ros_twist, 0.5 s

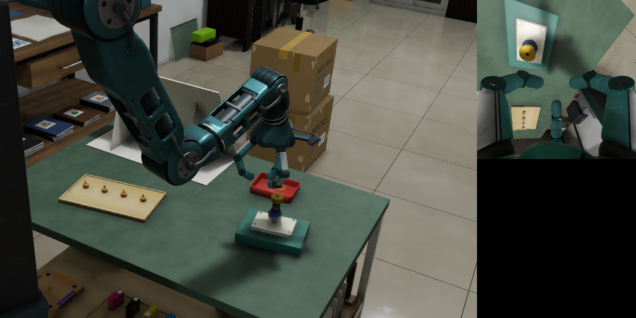R 502 67 178, -19 -7 -98, -92 -34 20, 45, tips 0 -31 137, 27 15 136, -27 15 136. Base. Camera -297 -812 871, 56 68 -47, 80 -60 7

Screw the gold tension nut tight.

twist: {linear: {x: 0.000, y: 0.000, z: 0.000}, angular: {x: 0.00, y: 0.00, z: 0.00}}
gripper: {position: 0.045}
thumb: {thumb_x: 0.000, thumb_y: 0.000, thumb_z: 0.000}
index: {index_x: 0.000, index_y: 0.000, index_z: 0.000}
middle: {middle_x: 0.000, middle_y: 0.000, middle_z: 0.000}
cmd_vel: {linear: {x: 0.000, y: 0.000}, angular: {z: 0.000}}
